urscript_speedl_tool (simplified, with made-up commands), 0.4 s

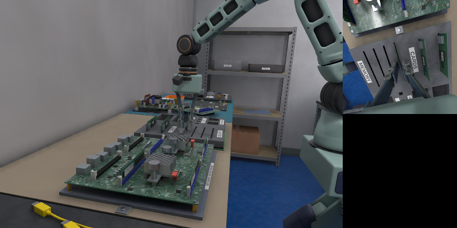R 59 229 890, 0 100 1, -98 0 22, 14. Base. Camera 252, 1 21 98, 100 -3 0

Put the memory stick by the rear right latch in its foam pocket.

speedl(in_tool([0.004, -0.004, -0.066, 0.00, 0.00, 0.00]), a=5)
rq_move(229)
set_base([0.000, 0.000, 0.000])
